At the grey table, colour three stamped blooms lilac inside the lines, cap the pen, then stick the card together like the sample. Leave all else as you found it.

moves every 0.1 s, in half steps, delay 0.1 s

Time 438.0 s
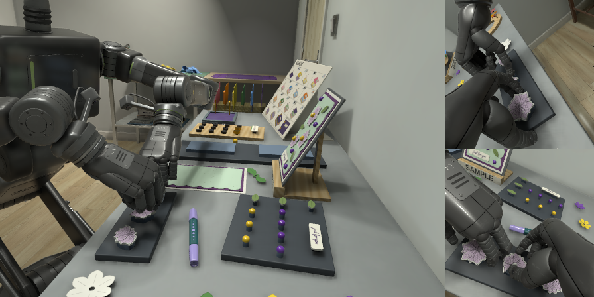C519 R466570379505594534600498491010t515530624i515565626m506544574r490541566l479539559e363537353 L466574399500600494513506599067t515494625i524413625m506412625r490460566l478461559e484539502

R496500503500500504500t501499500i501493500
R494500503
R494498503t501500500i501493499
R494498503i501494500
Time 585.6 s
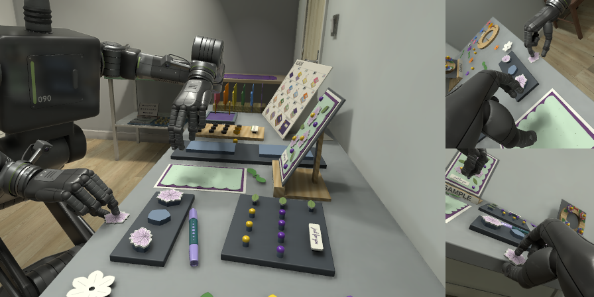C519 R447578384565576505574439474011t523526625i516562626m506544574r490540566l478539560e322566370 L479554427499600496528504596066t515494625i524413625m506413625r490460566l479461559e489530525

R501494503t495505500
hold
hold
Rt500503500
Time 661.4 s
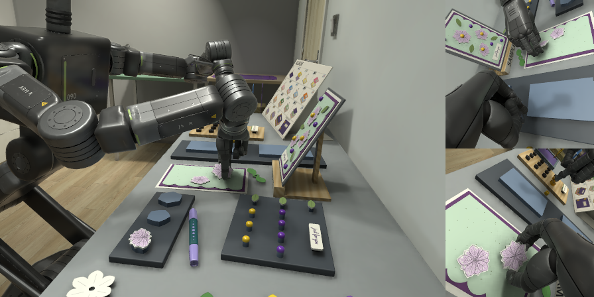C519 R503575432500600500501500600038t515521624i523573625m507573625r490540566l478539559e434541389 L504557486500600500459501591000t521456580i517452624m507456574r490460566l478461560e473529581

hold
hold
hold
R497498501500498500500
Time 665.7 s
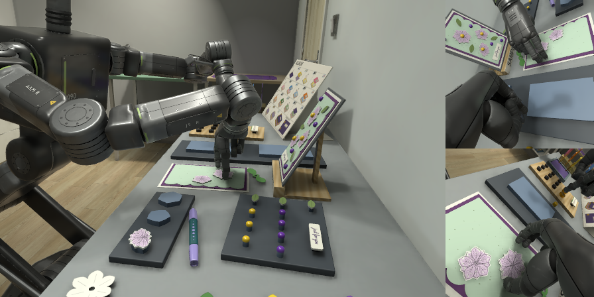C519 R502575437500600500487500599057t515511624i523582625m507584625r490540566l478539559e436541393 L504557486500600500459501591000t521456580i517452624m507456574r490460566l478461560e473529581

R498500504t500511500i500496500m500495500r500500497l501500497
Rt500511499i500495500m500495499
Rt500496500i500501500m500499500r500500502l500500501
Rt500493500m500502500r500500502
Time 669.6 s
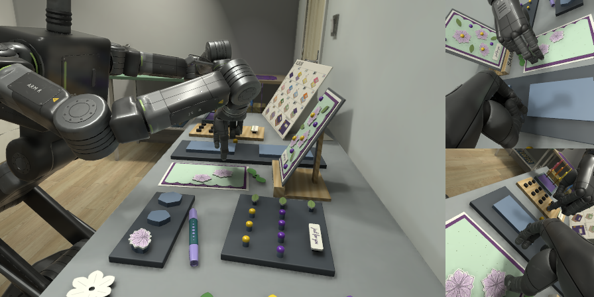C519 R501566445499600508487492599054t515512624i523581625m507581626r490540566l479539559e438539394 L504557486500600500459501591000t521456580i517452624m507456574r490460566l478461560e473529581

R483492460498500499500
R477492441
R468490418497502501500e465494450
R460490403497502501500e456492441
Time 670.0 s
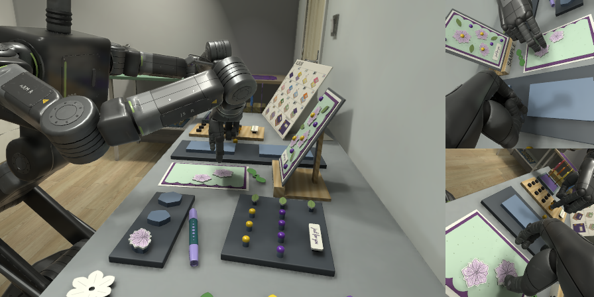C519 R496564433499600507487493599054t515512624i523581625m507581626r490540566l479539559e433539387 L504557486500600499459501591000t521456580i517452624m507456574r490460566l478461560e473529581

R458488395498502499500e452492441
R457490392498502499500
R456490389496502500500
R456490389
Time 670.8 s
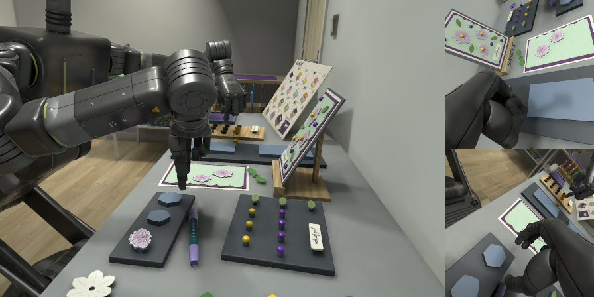C519 R478561385500600503491497600054t515512624i523581625m507581626r490540566l479539559e412533367 L504557486500600500459501591000t521456580i517452624m507456574r490460566l478461560e473529581

R458494395496502500500e466468474
R460496398e473470479
R465494415496500500500e482474486
R471496431e490484493
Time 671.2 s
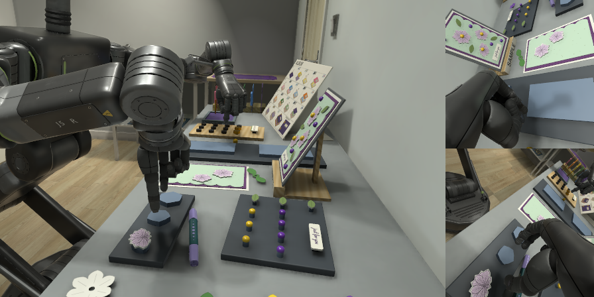C519 R472561367500600501491499600054t515512624i523581625m507581626r490540566l479539559e406528362 L504557486500600500459500591000t521456580i517452624m507456574r490460566l478461560e473529581

R478496450497502501500e496488495
R486498470e499488497
R493496487
hold
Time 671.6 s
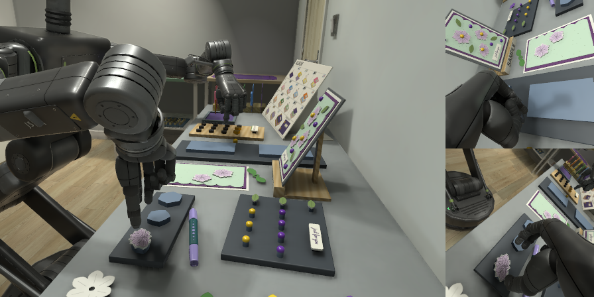C519 R469560360500600500492500600054t515512624i523581625m507581626r490540566l479539559e405525361 L504557486500600500459501591000t521456580i517452624m507456574r490460566l478461560e473529581

R499498502
hold
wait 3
R500496504
hold
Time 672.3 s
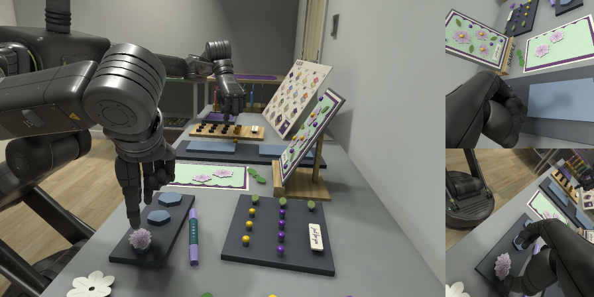C519 R469560360500600500492500600054t515512624i523581625m507581626r490540566l479539559e405525361 L504557486500600500459500591000t521456580i517452624m507456574r490460566l478461560e473529581

hold
hold
R497504501
R497514501500498500500
R496528498
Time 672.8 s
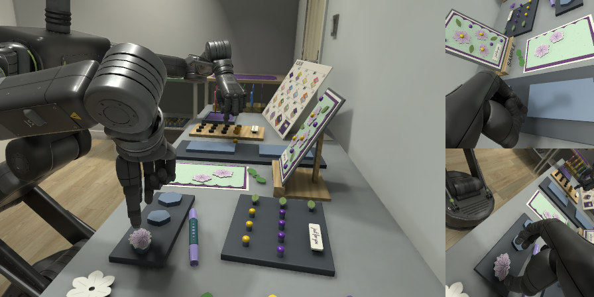C519 R469561360500600500492500600054t515512624i523581625m507581626r490540566l479539559e405526361 L504557486500600500459500591000t521456580i517452624m507456574r490460566l478461560e473529581

R496538498500498500500
R496542498498498499500
R496538498498498499500
R498530499500498500500
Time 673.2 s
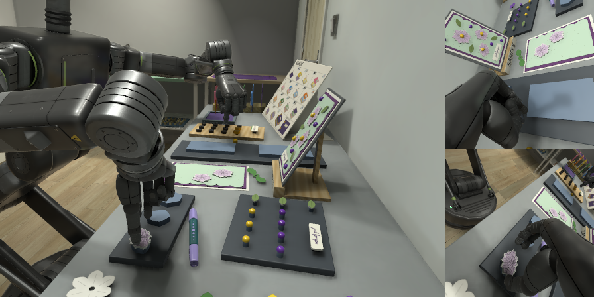C519 R469569359500600500490500600054t515512624i523581625m507581626r490540566l479539559e404529362 L504557486500600500459500591000t521456580i517452624m507456574r490460566l478461560e473529581

R499522502
R498512504
R497506501
R497502501
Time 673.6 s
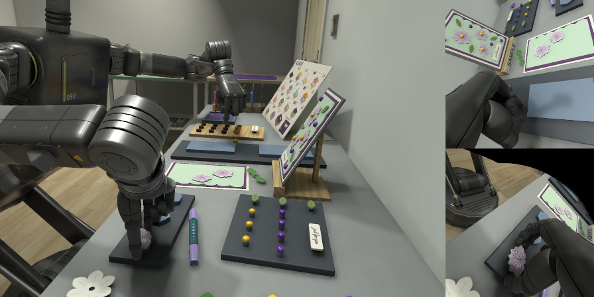C519 R468573359500600500490500599054t515512624i523581625m506581626r490540566l479539559e404531362 L504557486500600500459500591000t521456580i517452624m507456574r490460566l478461560e473529581

hold
Rt500503500i500497500m500497500
Rt500505500i500495500m500495500
R498500499
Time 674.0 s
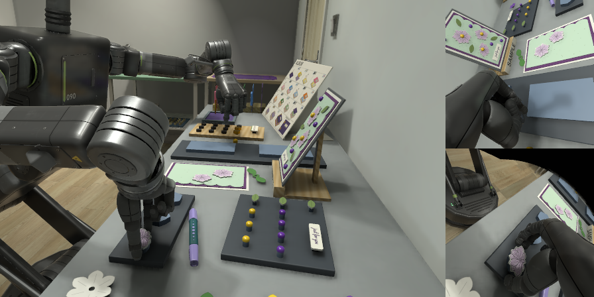C519 R468573359500600501490499599049t515515624i523578625m506580625r490540566l479539559e404531362 L504557486500600500459500591000t521456580i517452624m507456574r490460566l478461560e473529581

Rt500504500i500496500m500495500
Rt500500501i501500500m500499500
Rt500506499i500497499m500496499r500500499
Rt501513498i500494499m500492498r500500497l500500497
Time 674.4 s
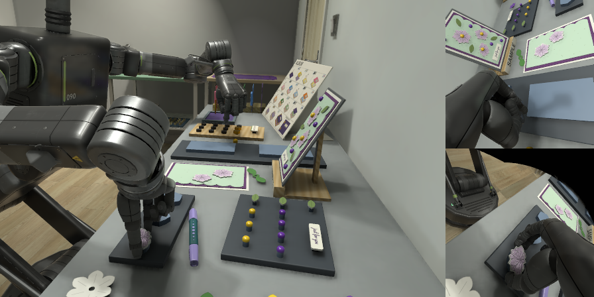C519 R468573359500600500490500599045t515517625i524576625m507579625r490540566l479539559e405531362 L504557486500600500459500591000t521456580i517452624m507456574r490460566l478461560e473529581

Rt501518497i499491499m500491498l501500497
R499500502r500500497
Rt501512498i499493499m500495499r500500497l501501498
R499500502t500508499i499495500m500497500l500500498
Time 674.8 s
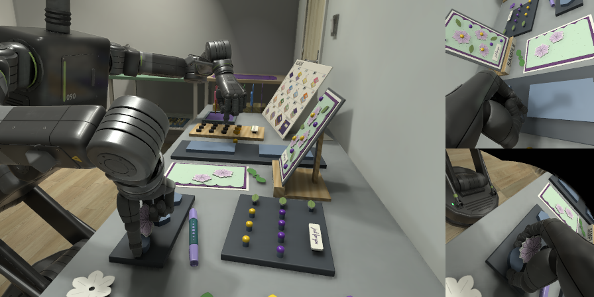C519 R468574358500600500490500599036t515522624i524573625m506573624r490540562l479540556e405531362 L504557486500600500459500591000t521456580i517452624m507456574r490460566l478461560e473529581

Rt500505499i500496499m500498500r500500497l500500498
Rt500503500i500497500m500499501r500500497l500500498
R499498502t500501500i500498500m500499500r500501498
R499496502i500499500m499500500r500501500
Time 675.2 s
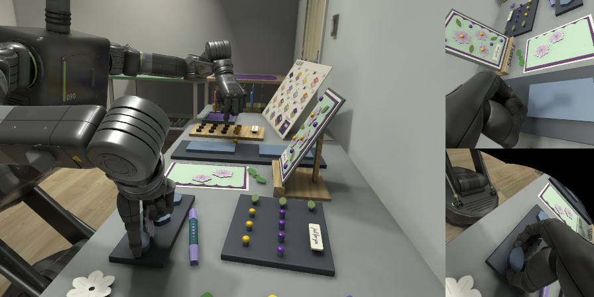C519 R469573358500600500490500599037t515521624i524573625m506573625r490540559l479540554e405531362 L504557486500600500459500591000t521456580i517452624m507456574r490460566l478461560e473529581

R497494501t500501500i500499500m500500499r500500501l500500501
R497492501
R499490502
R499490502m500499500
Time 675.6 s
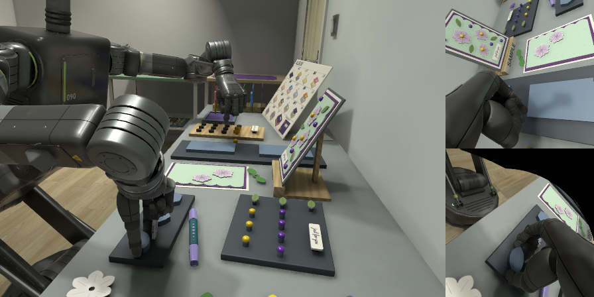C519 R468573358500600500490500599038t515521624i524573625m506574624r491540560l479540554e405530362 L504557486500600500459500591000t521456580i517452624m507456574r490460566l478461560e473529581

hold
hold
Rm500499500
hold
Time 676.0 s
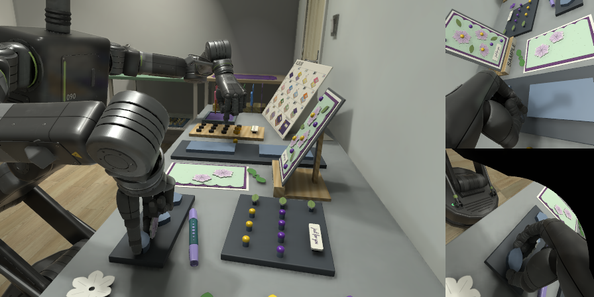C519 R468572358500600500490500599037t515521624i524573625m506573625r491540560l479540554e405530362 L504557486500600500459500591000t521456580i517452624m507456574r490460566l478461560e473529581

Ri499499499
hold
hold
hold
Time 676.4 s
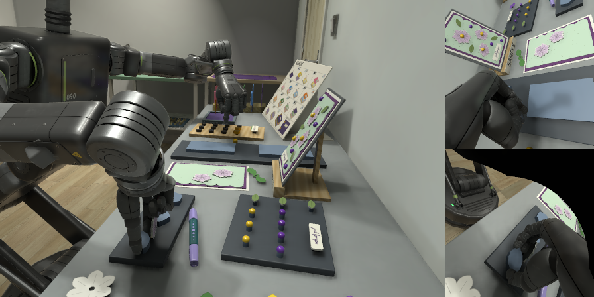C519 R468572358500600500490500599036t515521624i524573625m506573624r491540560l479540554e405530362 L504557486500600500459500591000t521456580i517452624m507456574r490460566l478461560e473529581

Ri500499500
hold
hold
hold
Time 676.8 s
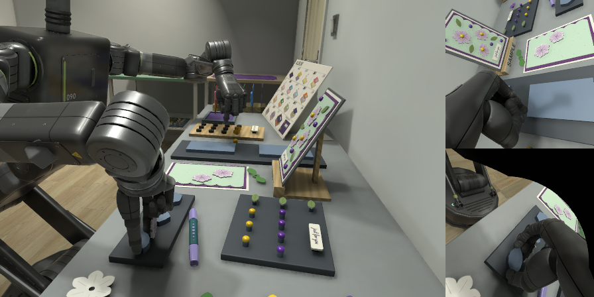C519 R468572358500600500490500599036t515521624i524573625m506573624r491540560l479540554e405530362 L504557486500600500459500591000t521456580i517452624m507456574r490460566l478461560e473529581

hold
R499494502
R501490503500498500500i500501501m500499501r499500506l500499505
R500488504500494500500t500504499i500499500m500499500
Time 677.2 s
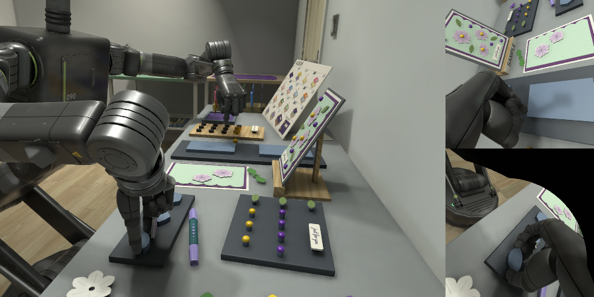C519 R469572358500600500489500599036t516522624i524572625m506573625r490540561l478540555e405530362 L504557486500600500459500591000t521456580i517452624m507456574r490460566l478461560e473529581

R500488509500490500500t500508499i500497500m500497500r500501502l500500502
R499490511498486499500t500510498i499496499m500497499r500500497l501501497
R499490511498484499500t499502501i500496501m500496501r500500501l501500501
R501492512500482500500t499500501i500497501m500496501e517490506
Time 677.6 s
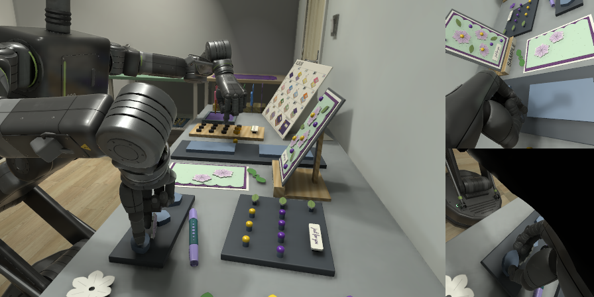C519 R469570360500600500481500598024t515530623i523569625m506569625r490540563l479540557e407529363 L504557486500600500459500591000t521456580i517452624m507456574r490460566l478461560e473529581

R500494513500480500500t500499502i500497501m500496501e517488506
R499496515500482500500t500502501i500494500m500495500l500500501e511492506
R497498514500484500500t500504499i500496499m500497499e509496505
R496498516500486500500t500502500i500497500m500498500
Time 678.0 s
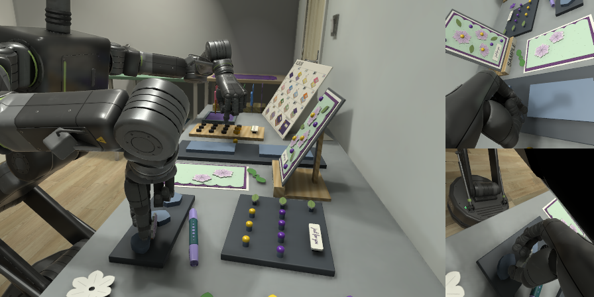C519 R469570363500600500467500594018t515531624i524563625m506564625r490540566l479539560e409527364 L504557486500600500459500591000t521456580i517452624m507456574r490460566l478461560e473529581

R496498516500490500500t500504499i500498499m500498499
R497498514500492500500t501509498i500495499m500496499r500500498l500500498
R497498514t500501500i500499500m500499500r500501500l501500500e500492500
R497498514t500505498i500497499m500498499r500500499l500500499e499488497
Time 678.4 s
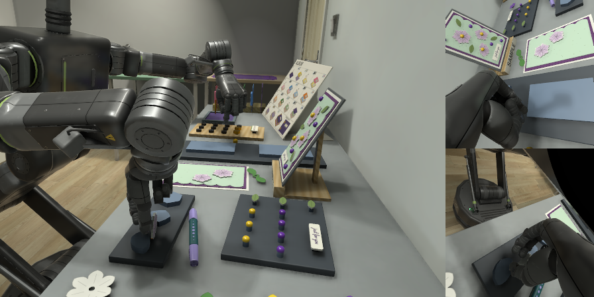C519 R469570365500600500462500593009t516536623i524560625m506561624r490540565l479539559e409527364 L504557486500600500459500591000t521456580i517452624m507456574r490460566l478461560e473529581

R496496512500500500500t499496501i500501501m500500501r500500501l500500501e497490496
Rt500502500i500499500m500499500
R499496506t501507498i499497499m500497499r500500498l500501498
R497498505t500498501i500500501m500500501r500500501l501500500
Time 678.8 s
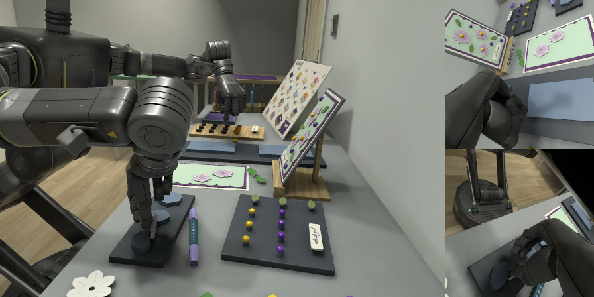C519 R469570367500600500462500593008t515537623i523560625m506560625r490540565l478539559e408526363 L504557486500600500459500591000t521456580i517452624m507456574r490460566l478461560e473529581

Ri500501501m500501501r500500501
Rl500500501
Rl500500501
hold
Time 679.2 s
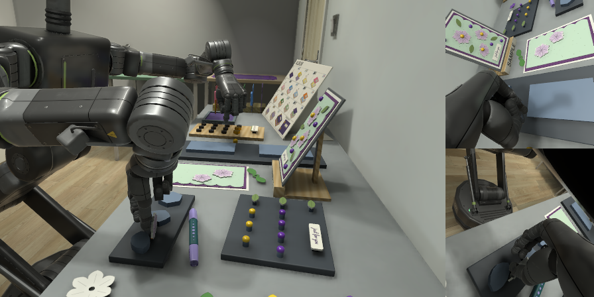C519 R468570367500600500462500593013t515533624i523561626m506561626r490540566l479539559e408526363 L504557486500600500459500591000t521456580i517452624m507456574r490460566l478461560e473529581

hold
R495496509500502500500
R494496517500508500500t500498500i500502500m500502500
R493496521500516500500t500494500i500506500m500506500
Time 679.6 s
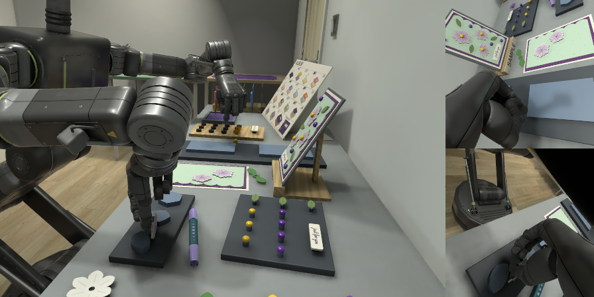C519 R468570368500600500464500593013t515533625i523561626m506561626r490540566l479539560e407526362 L504557486500600500459500591000t521456580i517452624m507456574r490460566l478461560e473529581

R495496522500522500500t500498500i500502500m500501500
R498494521500528500500t500494500i500506500m500505500
R499496520500532500500t500499500i500501500m500501500
R503498515501536498500t500494500i500506500m500506500
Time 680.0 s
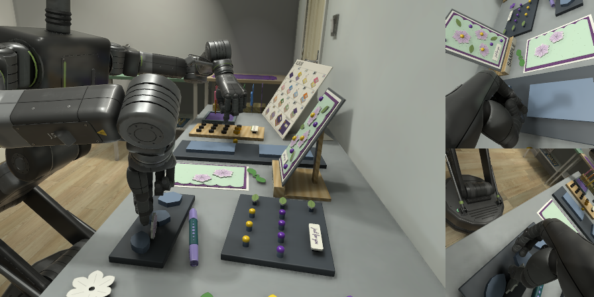C519 R468569372500600500482500598024t515527625i523566626m506566626r490540566l479539560e401527360 L504557486500600500459500591000t521456580i517452624m507456574r490460566l478461560e473529581

R504498509501538498500
R506498505500540500500
R505498503500538500500
R506496501500538500500
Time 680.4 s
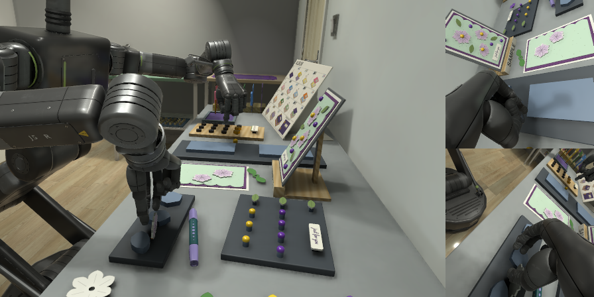C519 R469569373500600500510500600032t515524625i523570626m506570626r490540566l479539560e395528358 L504557486500600500459500591000t521456580i517452624m507456574r490460566l478461560e473529581

R507496499501538498500e473494491
R507498499501538498500
R505498498500538500500
R505498498500538500500
